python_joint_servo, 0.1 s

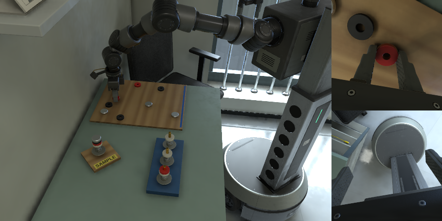R joints 140 -5 -93 112 -60 42 -142, 312 56 1075, 0 0 -100, 0 -100 0, 110. L joints -49 119 -12 69 -30 37 -16, 381 759 806, 0 0 -100, 89 -46 0, 31. Torso joints 637. Base. Camera -642 1152 1616, 64 -42 -64, -53 -85 2
right.servo_j([2.440, -0.085, -1.617, 1.958, -1.042, 0.732, -2.484])
right.gripper.move(0.110)
left.servo_j([-0.853, 2.081, -0.213, 1.206, -0.528, 0.649, -0.273])
left.gripper.move(0.031)
torso.move(0.637)
base.move(0.000, 0.000, 0.000)

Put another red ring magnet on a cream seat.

right.servo_j([2.441, -0.084, -1.614, 1.961, -1.042, 0.732, -2.481])
left.servo_j([-0.652, 2.059, -0.355, 1.306, -0.573, 0.607, -0.335])
left.gripper.move(0.025)
